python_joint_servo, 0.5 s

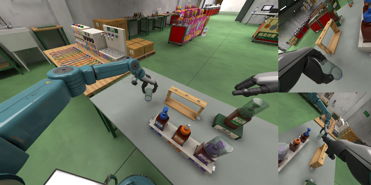R joints 125 78 -100 111 114 -69 -22, 441 -310 1093, 0 0 -100, 58 82 0, 0, tips 65 96 80, 22 54 79, 5 54 83. L joints 90 20 -91 62 103 -50 -31, 613 47 908, 0 0 -100, -40 91 0, 45, tips 15 -16 124, 24 -76 126, 6 -77 125. Torso joints 284. Base. Head 12 45. Camera 157 17 1342, 70 15 -70, 21 -98 0
right.servo_j([2.181, 1.367, -1.737, 1.943, 1.996, -1.201, -0.382])
right.gripper.move(0.000)
right.move_thumb(0.065, 0.096, 0.080)
right.move_index(0.022, 0.054, 0.079)
right.move_middle(0.005, 0.054, 0.083)
left.servo_j([1.567, 0.345, -1.580, 1.087, 1.790, -0.869, -0.540])
left.gripper.move(0.045)
left.move_thumb(0.015, -0.016, 0.124)
left.move_index(0.024, -0.076, 0.126)
left.move_middle(0.006, -0.077, 0.125)
torso.move(0.284)
base.move(0.000, 0.000, 0.000)
head.move(0.210, 0.778)

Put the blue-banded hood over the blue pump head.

right.servo_j([2.181, 1.368, -1.737, 1.944, 1.995, -1.202, -0.382])
left.servo_j([1.607, 0.361, -1.566, 1.135, 1.791, -0.909, -0.509])
left.gripper.move(0.030)
left.move_thumb(0.015, -0.026, 0.123)
left.move_index(0.023, -0.071, 0.125)
left.move_middle(0.006, -0.071, 0.124)
